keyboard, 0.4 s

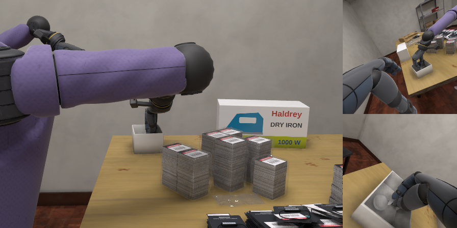R -56 281 1018, -3 99 12, -17 -12 98, 0, tips 16 32 106, 26 42 107, 7 42 107. L -293 113 1110, 22 94 -26, -96 16 -21, 83, tips 17 11 104, 26 -92 107, 7 -92 107. Camera 326, 0 21 98, 100 -1 0

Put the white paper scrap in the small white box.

R> f15 thumb -1 -13 4 index 0 12 3 middle 0 10 2
